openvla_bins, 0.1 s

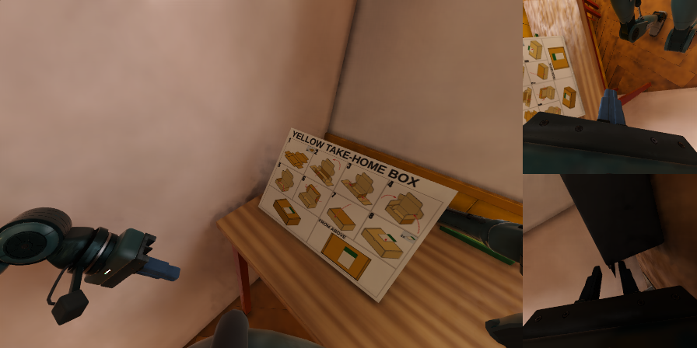R 372 11 708, -60 -48 64, -15 86 49, 30. L -177 196 374, 63 55 55, -76 57 31, 0. Base. Head -7 37. Camera 515, 0 -80 -60

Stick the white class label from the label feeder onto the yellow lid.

128 128 128 128 128 128 5 128 128 128 128 128 128 0 128 128 128 128 128
